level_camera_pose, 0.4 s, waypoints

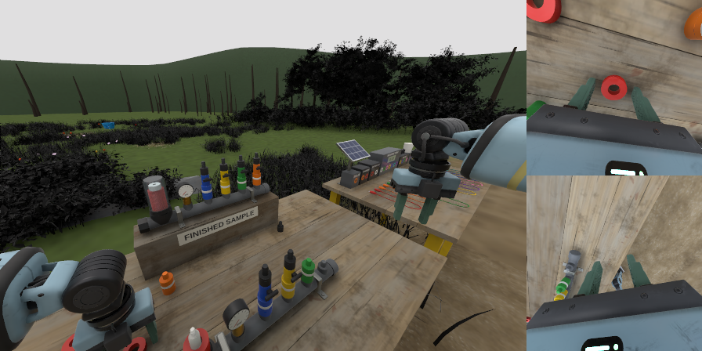R 381 267 384, 1 100 0, 95 -1 -32, 45. L -277 481 212, 1 100 0, 82 -1 57, 65. Base. Camera 497, 0 37 93, 100 0 0
R595567346501600500595499468045 L431620303501600500582499557065 B500500500

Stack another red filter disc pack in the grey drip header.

L431620303501600500582499557021
